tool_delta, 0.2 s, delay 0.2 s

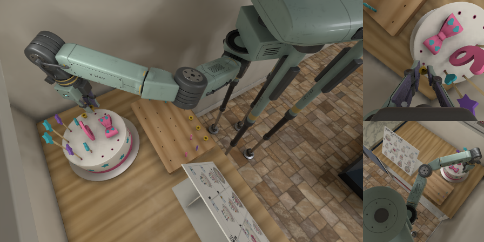R -325 564 360, 0 100 -1, -23 -1 -97, 17. Base. Camera 1591, 1 88 47, 100 -1 0

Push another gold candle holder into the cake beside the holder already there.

R499500505500500500492 B500500500
